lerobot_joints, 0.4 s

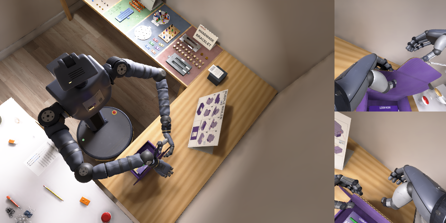R joints 89 14 -95 76 63 -57 62, 652 41 276, -3 14 -99, 98 21 0, 54, tips 15 12 124, 21 81 125, 4 81 125, -13 82 121, -28 84 109. L joints 33 47 -60 92 3 3 131, 586 102 193, 17 -96 -24, -98 -17 0, 21, tips 16 -31 124, 21 -66 125, 4 -68 125, -12 -68 122, -28 -70 109. Torso joints 761. Base. Camera 677 -174 1683, -17 32 -93, 73 68 10
{"right_j1.pos": 89.5, "right_j2.pos": 14.0, "right_j3.pos": -95.4, "right_j4.pos": 75.9, "right_j5.pos": 63.3, "right_j6.pos": -56.7, "right_j7.pos": 62.1, "right_grip.pos": 56, "right_thumb_x.pos": 15.1, "right_thumb_y.pos": 12.3, "right_thumb_z.pos": 123.9, "right_index_x.pos": 20.6, "right_index_y.pos": 81.1, "right_index_z.pos": 125.3, "right_middle_x.pos": 4.4, "right_middle_y.pos": 81.0, "right_middle_z.pos": 124.8, "right_ring_x.pos": -12.6, "right_ring_y.pos": 81.8, "right_ring_z.pos": 121.5, "right_little_x.pos": -27.7, "right_little_y.pos": 83.9, "right_little_z.pos": 109.4, "left_j1.pos": 33.0, "left_j2.pos": 46.5, "left_j3.pos": -59.5, "left_j4.pos": 92.4, "left_j5.pos": 3.0, "left_j6.pos": 3.1, "left_j7.pos": 130.9, "left_grip.pos": 22, "left_thumb_x.pos": 15.6, "left_thumb_y.pos": -30.6, "left_thumb_z.pos": 123.8, "left_index_x.pos": 21.0, "left_index_y.pos": -66.2, "left_index_z.pos": 125.4, "left_middle_x.pos": 4.4, "left_middle_y.pos": -67.5, "left_middle_z.pos": 124.9, "left_ring_x.pos": -12.4, "left_ring_y.pos": -67.7, "left_ring_z.pos": 121.6, "left_little_x.pos": -27.8, "left_little_y.pos": -69.9, "left_little_z.pos": 109.4, "t1.pos": 761.1, "forward.pos": 0.0, "left.pos": 0.0, "turn_left.pos": 0.0}

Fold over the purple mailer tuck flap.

{"right_j1.pos": 89.5, "right_j2.pos": 14.0, "right_j3.pos": -95.5, "right_j4.pos": 75.9, "right_j5.pos": 63.3, "right_j6.pos": -56.7, "right_j7.pos": 62.2, "right_grip.pos": 56, "right_thumb_x.pos": 15.3, "right_thumb_y.pos": 12.2, "right_thumb_z.pos": 123.9, "right_index_x.pos": 20.6, "right_index_y.pos": 81.2, "right_index_z.pos": 125.3, "right_middle_x.pos": 4.4, "right_middle_y.pos": 81.1, "right_middle_z.pos": 124.8, "right_ring_x.pos": -12.6, "right_ring_y.pos": 81.6, "right_ring_z.pos": 121.5, "right_little_x.pos": -27.6, "right_little_y.pos": 83.5, "right_little_z.pos": 109.4, "left_j1.pos": 33.0, "left_j2.pos": 46.5, "left_j3.pos": -59.5, "left_j4.pos": 92.4, "left_j5.pos": 3.0, "left_j6.pos": 3.1, "left_j7.pos": 130.9, "left_grip.pos": 15, "left_thumb_x.pos": 15.1, "left_thumb_y.pos": -32.0, "left_thumb_z.pos": 123.2, "left_index_x.pos": 21.0, "left_index_y.pos": -62.3, "left_index_z.pos": 125.0, "left_middle_x.pos": 4.3, "left_middle_y.pos": -65.4, "left_middle_z.pos": 125.5, "left_ring_x.pos": -12.4, "left_ring_y.pos": -64.7, "left_ring_z.pos": 121.6, "left_little_x.pos": -27.8, "left_little_y.pos": -67.0, "left_little_z.pos": 109.4, "t1.pos": 761.1, "forward.pos": 0.0, "left.pos": 0.0, "turn_left.pos": 0.0}
